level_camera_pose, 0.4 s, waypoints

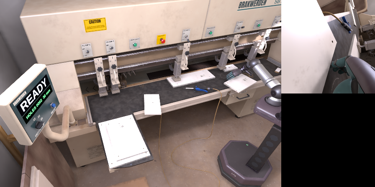R 1078 1311 1861, -27 88 39, -85 -3 -52, 96, tips 15 -13 123, 21 107 124, 4 106 125, -13 107 122, -28 104 102. Base. Camera 1327, 0 64 77, 100 0 0
R770828715473588539415497448096t500500500i500500500m500500500r500500500l500500500 B500500500

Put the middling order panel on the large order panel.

R771828713473588538415497448096t502500500i501501500r500499500l499500500
